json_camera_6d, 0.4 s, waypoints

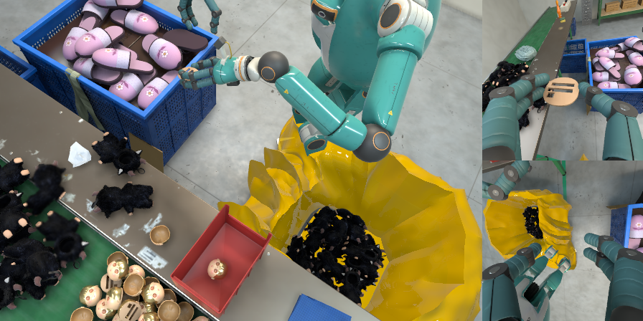R -106 -374 1056, 9 71 70, -81 -36 47, 60, tips 0 -39 145, 12 38 147, -12 38 146. L -132 -230 990, -88 -7 47, 41 -63 67, 43, tips 0 31 145, 12 -26 146, -12 -33 147. Camera 1824, 6 -48 -87
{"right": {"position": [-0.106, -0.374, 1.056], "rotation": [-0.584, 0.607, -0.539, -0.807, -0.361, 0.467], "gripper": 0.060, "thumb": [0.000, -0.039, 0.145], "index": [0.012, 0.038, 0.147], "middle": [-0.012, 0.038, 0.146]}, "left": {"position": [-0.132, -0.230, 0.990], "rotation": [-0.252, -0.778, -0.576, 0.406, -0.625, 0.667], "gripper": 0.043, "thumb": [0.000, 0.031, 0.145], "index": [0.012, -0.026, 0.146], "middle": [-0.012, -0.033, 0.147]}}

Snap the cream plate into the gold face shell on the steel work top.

{"right": {"position": [-0.108, -0.376, 1.057], "rotation": [-0.584, 0.606, -0.540, -0.807, -0.359, 0.469], "gripper": 0.060, "thumb": [0.000, -0.039, 0.145], "index": [0.012, 0.038, 0.147], "middle": [-0.012, 0.038, 0.146]}, "left": {"position": [-0.180, -0.160, 0.954], "rotation": [-0.271, -0.675, -0.686, 0.122, -0.731, 0.671], "gripper": 0.029, "thumb": [0.000, 0.025, 0.144], "index": [0.012, -0.026, 0.146], "middle": [-0.012, -0.024, 0.146]}}
